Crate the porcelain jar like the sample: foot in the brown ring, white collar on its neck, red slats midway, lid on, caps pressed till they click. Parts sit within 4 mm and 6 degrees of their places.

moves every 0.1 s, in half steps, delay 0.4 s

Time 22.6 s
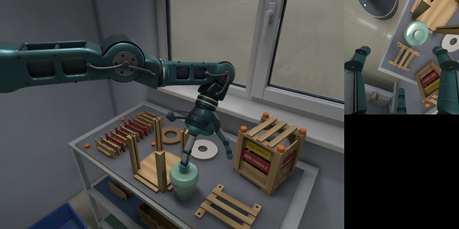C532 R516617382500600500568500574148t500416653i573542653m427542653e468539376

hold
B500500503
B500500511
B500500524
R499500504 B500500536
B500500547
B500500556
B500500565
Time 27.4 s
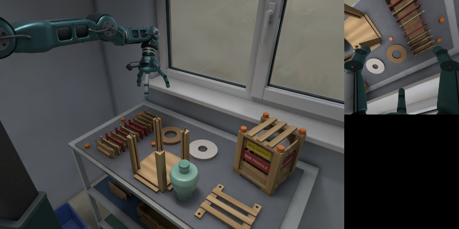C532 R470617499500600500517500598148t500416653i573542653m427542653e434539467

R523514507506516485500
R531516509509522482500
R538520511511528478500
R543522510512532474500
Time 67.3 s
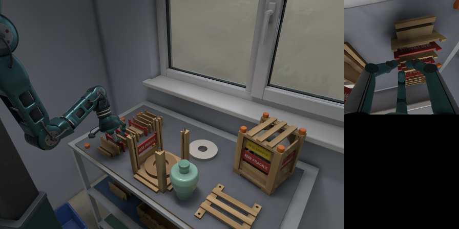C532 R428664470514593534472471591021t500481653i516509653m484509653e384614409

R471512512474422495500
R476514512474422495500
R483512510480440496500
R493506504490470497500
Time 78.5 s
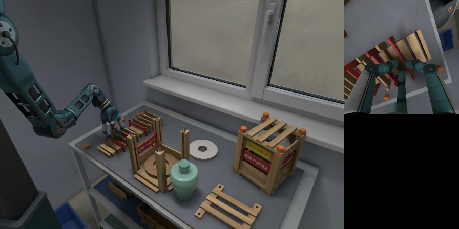C532 R420670481500600500401500517020t500481653i516509653m484509653e385612421

R500514500t500506500i495497500m505497500
Rt500505497i493496496m507496496
Rt500513492i482489488m517490488
Rt500518488i474485480m523487482
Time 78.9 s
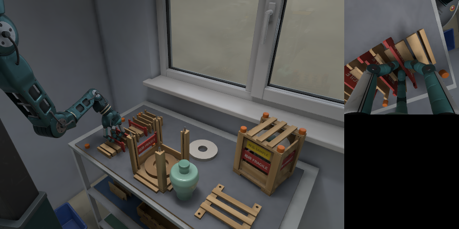C532 R420677481500600500401500517013t500485653i513508653m487508653e385612421

Rt500514492i476486483m518490487
Rt500514491i472484478m520489485
Rt500515491i470483476m521489484
Rm521489484
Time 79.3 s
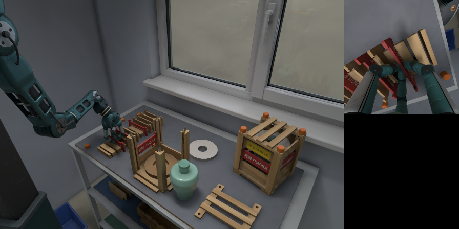C532 R420678481500600500401500517003t500492650i511507652m493504650e385611421

R500496500i472484478m521489484
R500474500m521489484
R502448499m521490485
R515424492t501514492m521490485
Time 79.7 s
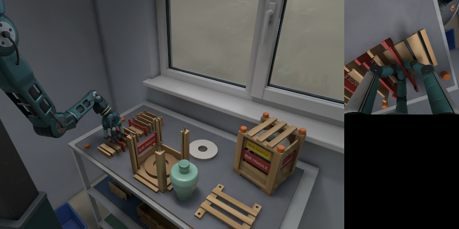C532 R420678481500600500401500517002t500493649i511507652m494504649e385611421

R532412482t500515490i473484479m521488483
R549410475498500499500
R559416469496500499500
R566420467
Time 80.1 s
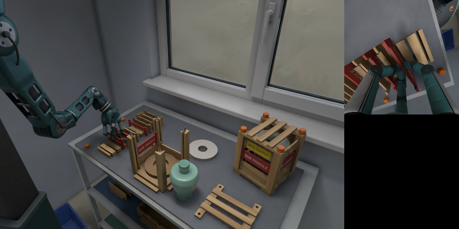C532 R421671481500600500401500517001t500493649i511507652m494504649e385612420

R570424466
R575428464498500499500
R576430462496500499500
R578432462497500497500
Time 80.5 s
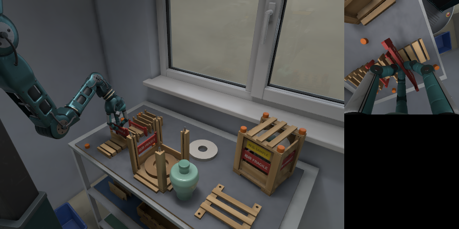C532 R431652476500600499401501517001t500493649i511507652m494504649e388612420

R578434462
R580436461
R582438462496500499500
R584442462
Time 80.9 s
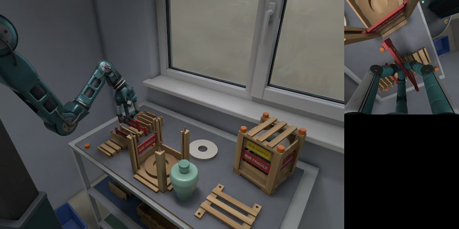C532 R446637468501600498401501517001t500493649i511507652m494504649e394610423

R586444463
R590452464499500498500
R589460468
R581480474497500497500
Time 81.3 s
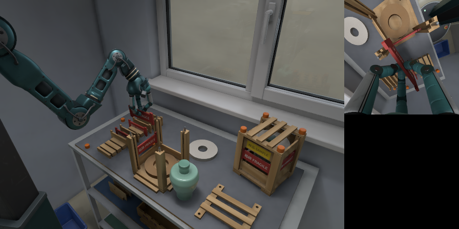C532 R463624460501600497401502517001t500494649i511507652m494504649e405606427

R568496480497500495500
R549510489
R533516495
R515512498
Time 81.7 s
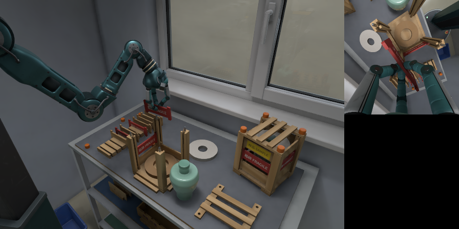C532 R482615453502600496401503517001t500494649i511507652m494504649e419599429

hold
hold
R500500500
R500502500
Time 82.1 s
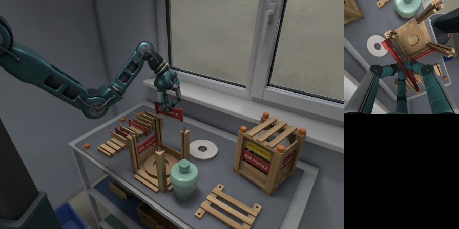C532 R492617451504600494402504517001t500494649i511507652m494504649e425596428

R501512502499502502500
R501524502499504502500
R499530502
R498530499
R500526500
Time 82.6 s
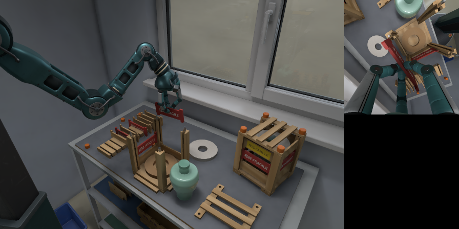C532 R492617451504600495402505517001t500494649i511507652m494504649e424596428

R501520498
R502518499505500506500
R501518498509500511500
R502524499508500507500
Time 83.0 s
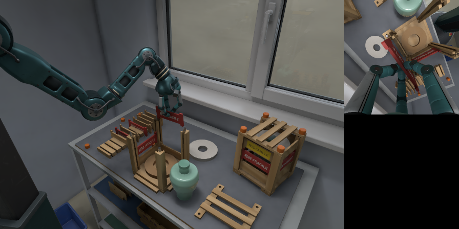C532 R492623451503600494402504519001t500494649i511507652m494504649e423598428

R502536499506500502500
R501564498504500499500
R501590498
R500604500502500499500
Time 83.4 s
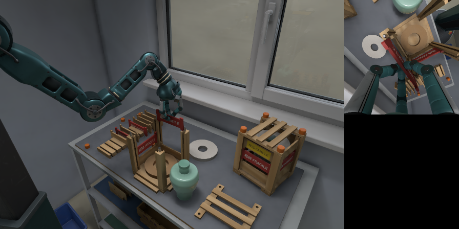C532 R492627451499600497402500518001t500494649i511507652m494504649e423598426

R500602500501500498500
R500574500
R500542500
R500518500t500509494i480488485m514492489
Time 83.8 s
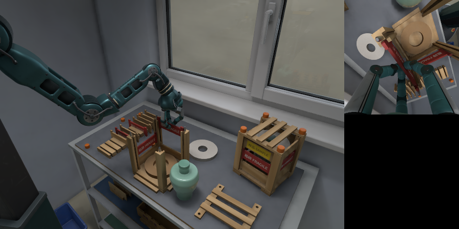C532 R492640451498600500402498518001t500494649i511507652m494503649e421600423

R500510500t500496500i494497495m500500498
Rt500488503i505503500m490506503
Rt500486504i506504501m488507504
Rt500487503i506504501m487507504
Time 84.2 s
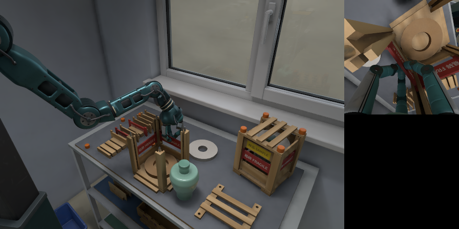C532 R492655451499600500402498518001t500493649i511507652m494503649e418602422

Rt500495501i503502501m494504502
Rt500499500m499501500
Rt500502500
R500496500t500503500i498499500m503499500
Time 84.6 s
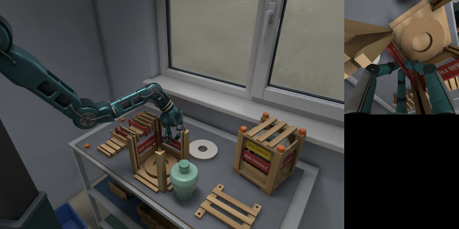C532 R492657451499600501402499518016t500483652i515509652m487507651e418602422

R500474500t500504499i494497498m505497498
R501446502t500502500i498499500m501499500
R499416512500502500500
R493398523498504501500
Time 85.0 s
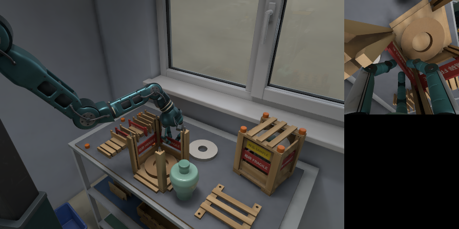C532 R492656451499600501402499518025t500479653i518510653m482510652e418602422

R477392535496504501500
R460396545
R436416556498500501500
R417444563498498501500
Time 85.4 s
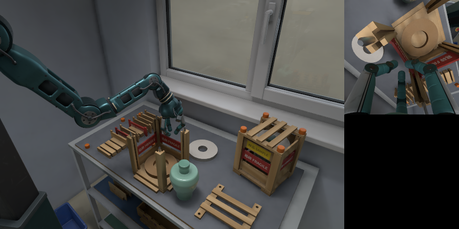C532 R492644452500600501402499519020t500481653i515509652m484509652e419602423

R404486564
R399522560
R399550554
R403564547
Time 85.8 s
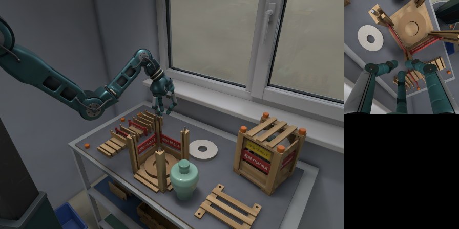C532 R483625462500600499402500520021t500481653i516509653m484509652e420598430

R409574540
R410580538502498501500
R413584535
R414584531
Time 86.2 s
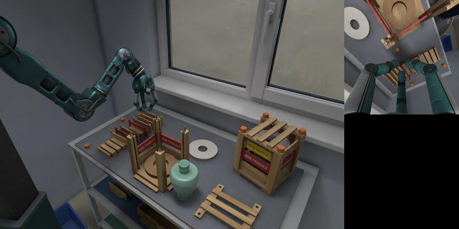C532 R462630474500600498402500520021t500481653i516509653m484509652e409602434

R421582529502498501500
R428580525
R440572520
R452560515
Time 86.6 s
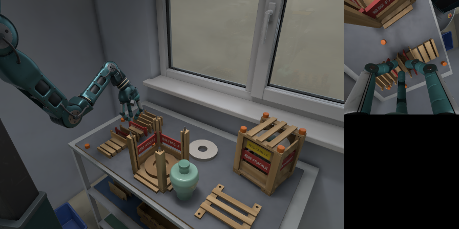C532 R443646481500600499402500519021t500481653i516509653m484509652e397607430

R468546511502498501500
R479534506
R491520504502500501500
hold
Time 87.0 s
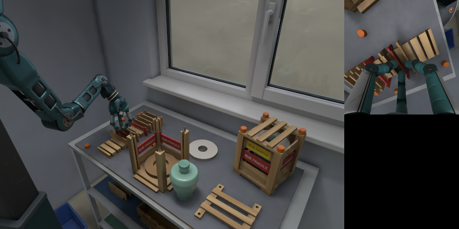C532 R429662486500600499402500518021t500481653i516509653m484509652e390609428

hold
R500498500
hold
hold
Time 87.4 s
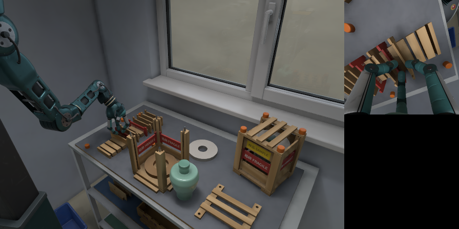C532 R425668487500600500402500518021t500481653i516509653m484509652e388609428

R498514499
R498528499
R498534499
R500532500t500503500i497498500m502499500
R500528500t500505500i495497500m504498500
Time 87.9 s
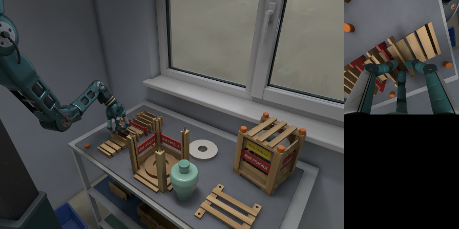C532 R425668487500600500402500518021t500481653i516509653m484509652e388609428

R500524500t500505500
R500514500t500505500i495497500m504498500
Rt500505500i499499500m504498500
Rm504498500
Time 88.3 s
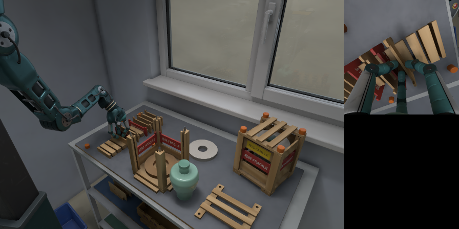C532 R425675487500600500402500518018t500483653i515508653m484509652e388609428

Rt500506497i490494495m507496496
Rt500515490i478487485m518490487
Rt500518488i473484480m522488483
Rt500513492i477487484m516491489
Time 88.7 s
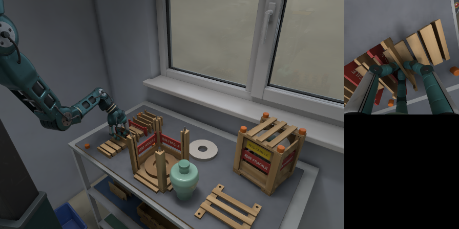C532 R425678487500600500402500518010t500488653i512507654m488507653e388609428

hold
R500496500t500512493i476486484m515491489
R502474501
R502448499
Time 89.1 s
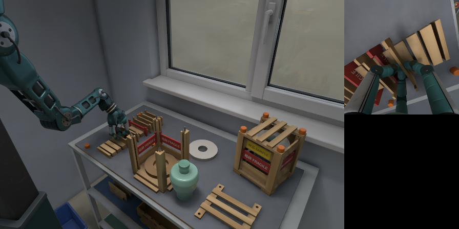C532 R425678487500600500402500518002t500493650i511507653m494504649e388609428

R510424486
R521412471498498499500
R532410455
R539414445498500499500
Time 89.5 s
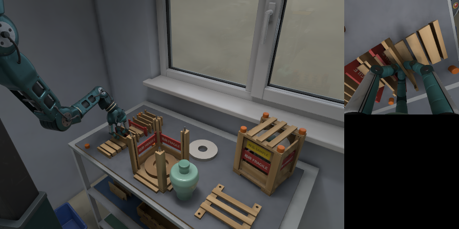C532 R425674487500600500402500518002t500493650i511507653m494504649e388609428

R544422436496502499500
R549426433
R549428431496500499500
R549430431
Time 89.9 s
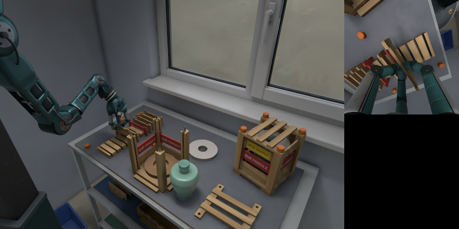C532 R430657481500600500401500517002t500493650i511507653m494504649e389610424

R550434429
R550436427497502497500
R551438425
R551438425
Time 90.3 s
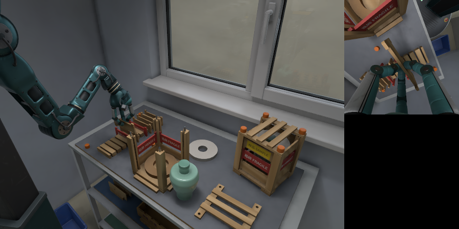C532 R440641467501600499402501518002t500493650i511507653m494504649e391611420

R552440423
R550444421499500498500
R549452418497500497500
R546460420497500497500
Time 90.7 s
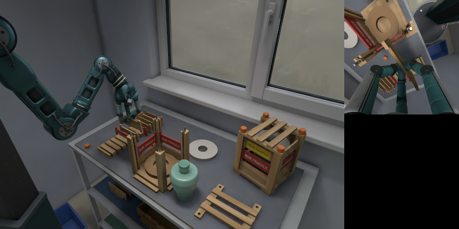C532 R451628452502600498402502518002t500493650i511507653m494504649e395611418

R538476426497500497500
R529494436497498497500
R518510451496498499500
R510516467496498499500
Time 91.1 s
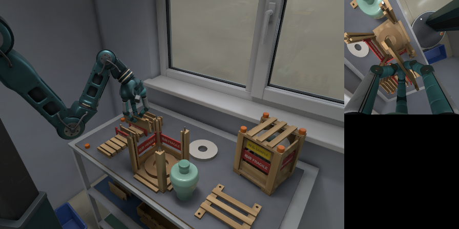C532 R462616433503600497402504518002t500493650i512507653m494504649e406609416

R503512484498498499500
hold
R500500500
hold
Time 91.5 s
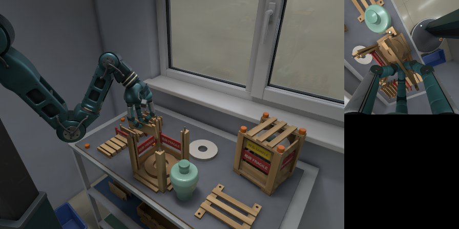C532 R467616423504600495402505517002t500493650i512507653m494504649e407609413

R500502500
R501514498499504504500
R501526498498506508500
R500530500
R500530500
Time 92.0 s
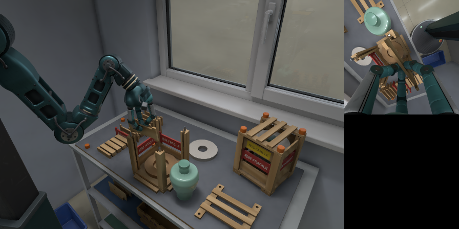C532 R467617422505600495401505516002t500493650i512507653m494504649e406609411

R500524500
R502520499502500501500
R502518499505500504500
R501520498510500509500
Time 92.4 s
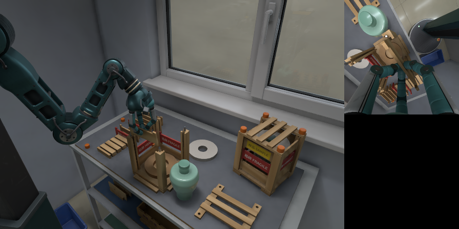C532 R467622421501600493402502519002t500493650i512507653m494504649e405610411

R501524498508500507500
R502534499506500502500
R502558501505500497500
R502576501506500495500
